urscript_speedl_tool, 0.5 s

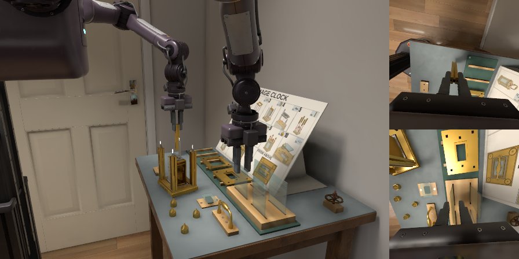R 127 309 687, 0 100 0, 94 0 33, 20. L -69 291 1027, 0 100 -1, 92 0 40, 14. Base. Camera 411, 0 28 96, 100 0 0

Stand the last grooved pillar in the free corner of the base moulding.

speedl(in_tool([0.000, 0.000, 0.000, 0.00, 0.00, 0.00]), a=5) # right
rq_move(208) # right
speedl(in_tool([-0.150, -0.050, -0.165, 0.00, 0.00, -0.11]), a=5) # left
rq_move(255) # left
set_base([0.000, 0.000, 0.000])
